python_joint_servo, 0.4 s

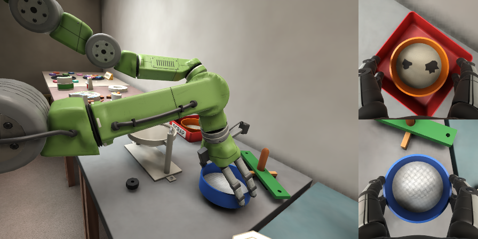R joints 7 -23 46 80 153 92 -118, 527 -248 51, 43 -4 -90, -10 -100 0, 126, tips 19 -73 146, 18 69 147, -18 69 147, -18 -73 145. L joints -15 35 16 39 136 85 -63, 710 110 58, 37 23 -90, 54 -84 1, 126, tips 18 83 142, 18 -83 142, -18 -82 142, -18 82 142. Torso joints 807. Base. Camera 161 -502 355, 56 75 -34, 82 -56 11
right.servo_j([0.114, -0.403, 0.794, 1.401, 2.671, 1.601, -2.066])
right.gripper.move(0.126)
right.move_thumb(0.019, -0.073, 0.146)
right.move_index(0.018, 0.069, 0.147)
right.move_middle(-0.018, 0.069, 0.147)
right.move_ring(-0.018, -0.073, 0.145)
left.servo_j([-0.262, 0.606, 0.277, 0.676, 2.371, 1.488, -1.105])
left.gripper.move(0.126)
left.move_thumb(0.018, 0.083, 0.142)
left.move_index(0.018, -0.083, 0.142)
left.move_middle(-0.018, -0.082, 0.142)
left.move_ring(-0.018, 0.082, 0.142)
torso.move(0.807)
base.move(0.000, 0.000, 0.000)

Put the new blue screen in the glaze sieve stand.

right.servo_j([0.054, -0.383, 0.985, 1.404, 2.554, 1.920, -2.283])
right.gripper.move(0.112)
right.move_thumb(0.019, -0.059, 0.150)
right.move_index(0.018, 0.041, 0.151)
right.move_middle(-0.018, 0.040, 0.151)
right.move_ring(-0.018, -0.038, 0.151)
left.servo_j([-0.239, 0.232, 0.537, 1.053, 2.322, 1.759, -0.949])
left.gripper.move(0.121)
left.move_thumb(0.018, 0.068, 0.147)
left.move_index(0.018, -0.067, 0.146)
left.move_middle(-0.018, -0.066, 0.147)
left.move_ring(-0.018, 0.066, 0.147)
